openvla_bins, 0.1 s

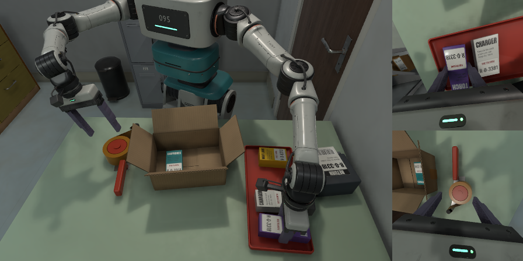R -316 -3 843, 30 68 67, -95 15 27, 98. L 249 280 707, 6 70 71, 17 -71 68, 55. Base. Camera 736, -6 -70 -71

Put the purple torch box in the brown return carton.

128 128 128 128 128 128 195 128 126 126 128 128 128 106 128 128 128
